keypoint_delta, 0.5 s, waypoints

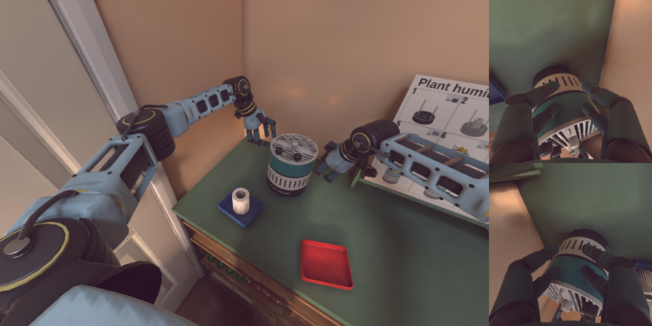R 259 439 436, -7 88 47, -60 34 -72, 32, tips 19 -24 131, 19 24 131, -19 24 131, -19 -24 131. L 81 439 584, 48 88 2, 60 -34 73, 32, tips 18 24 131, 19 -24 131, -19 -24 131, -19 25 132. Base. Head 32 44. Camera 1416, 0 69 72, 100 0 0

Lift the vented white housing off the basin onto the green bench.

R495576503503498504498501497t500500500i500500500m500500500r500500500 L505576495503498504497502497i500500500m500500500r500500500 B500500500 E499500
